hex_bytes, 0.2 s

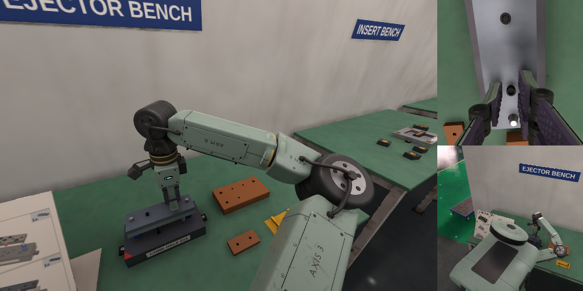R -129 369 330, 0 100 0, -36 0 93, 17. Base. Camera 496, 0 49 87, 100 0 0

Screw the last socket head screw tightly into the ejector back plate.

7F58037FE8008062CBDBB800800800
